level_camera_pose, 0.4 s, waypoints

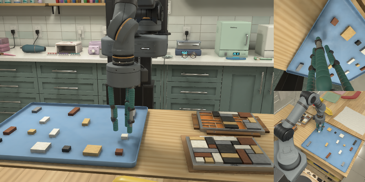R -41 357 776, -1 100 0, -33 0 -95, 38. Base. Camera 406, 0 30 95, 100 0 0
R490589444499600500467500405038 B500500500

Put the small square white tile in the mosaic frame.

R490595444499600500467500406039
